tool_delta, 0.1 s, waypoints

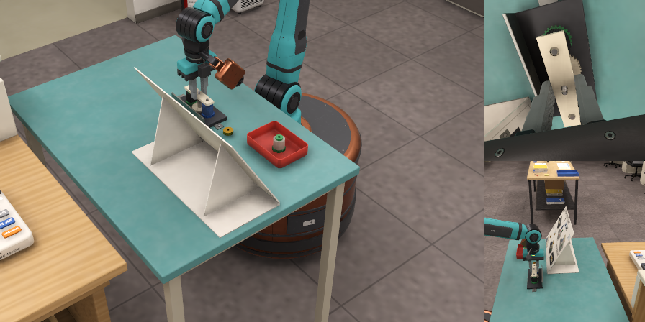R -133 1142 1678, 0 100 0, 79 0 61, 25. Base. Camera 2012, 0 64 77, 100 1 0

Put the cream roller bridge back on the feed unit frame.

R500499501500500500515 B500500500
